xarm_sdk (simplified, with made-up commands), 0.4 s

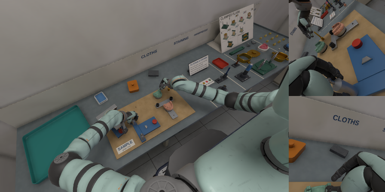R 550 -114 106, 25 40 -88, 86 -52 0, 5, tips 13 27 104, 13 52 105, 6 37 62. L 444 159 73, -1 1 -100, -32 95 1, 24, tips 13 -21 105, 20 -58 105, 6 -58 105. Base. Camera 63 234 827, 54 -24 -80, -50 -86 -8
right.set_servo_cartesian([549.5, -113.8, 105.7, 179.8, -28.2, 58.9])
right.set_gripper_position(52)
right.move_thumb(12.8, 26.9, 104.1)
right.move_index(13.1, 51.8, 105.4)
right.move_middle(5.6, 37.1, 62.0)
left.set_servo_cartesian([443.8, 159.4, 73.1, 179.3, -0.2, -161.3])
left.set_gripper_position(258)
left.move_thumb(12.9, -20.7, 104.9)
left.move_index(19.7, -57.9, 105.3)
left.move_middle(5.5, -57.6, 105.3)
base.move(0.0, 0.0, 0.0)

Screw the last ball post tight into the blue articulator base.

right.set_servo_cartesian([549.8, -114.2, 105.5, 179.8, -28.1, 58.9])
right.set_gripper_position(51)
right.move_thumb(12.4, 27.0, 104.1)
right.move_index(13.2, 52.3, 105.6)
left.set_servo_cartesian([441.8, 157.2, 73.1, 179.9, -0.5, -131.4])
left.set_gripper_position(251)
left.move_thumb(13.0, -20.7, 105.0)
left.move_middle(5.5, -57.5, 105.2)
base.move(0.2, 0.1, 0.0)
